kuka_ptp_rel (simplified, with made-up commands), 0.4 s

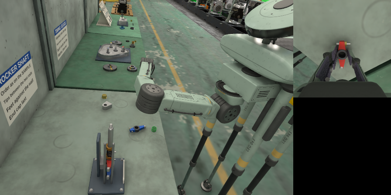R joints -1 100 89 114 -99 -87 -150, 479 -373 26, 0 0 -100, 62 -79 0, 31. Torso joints 607. Base. Camera 833 528 689, -33 -77 -55, -94 31 13

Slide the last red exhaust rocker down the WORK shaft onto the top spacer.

PTP_REL {A1 -6.06, A2 2.89, A3 -6.54, A4 0.97, A5 -5.20, A6 -4.38, A7 14.30}
GRIP(0.0)
SET_torso({t1 -2.2})
